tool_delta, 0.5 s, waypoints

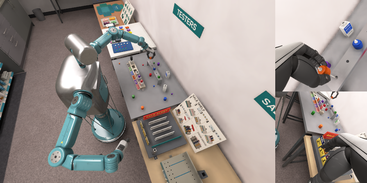R -116 926 166, 0 100 0, 43 0 91, 96, tips 15 -12 123, 21 106 124, 4 106 125. L 124 964 1114, 0 100 0, -100 0 -4, 19, tips 15 -31 124, 24 -64 126, 6 -65 125. Base. Camera 1114, -2 83 56, 100 2 0

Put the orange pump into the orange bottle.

R500500500500500500500 L551552421500500458485t503482495i498510497m500508497 B500500500
